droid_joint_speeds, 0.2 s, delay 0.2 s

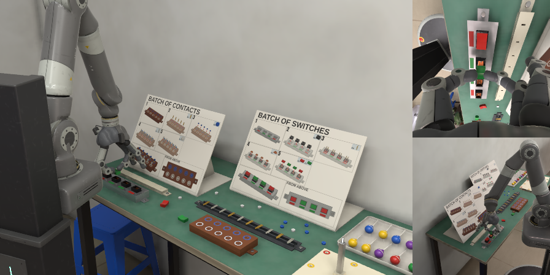R joints 4 13 9 142 -19 32 28, 379 14 65, -2 -6 -100, 93 -36 0, 11, tips 0 -20 158, 30 100 173, 0 15 161, -30 100 174. Torso joints 725. Base. Camera -922 -872 760, 87 36 -35, 38 -93 -1

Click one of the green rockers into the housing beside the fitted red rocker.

[-0.01, 0.01, 0.00, -0.01, 0.00, 0.00, 0.01, 1.00, 0.000, 0.000, 0.000, 0.000, 0.000, 0.000, 0.000, 0.000, 0.000, 0.000, 0.000, 0.000, 0.000, 0.000, 0.000, 0.00]
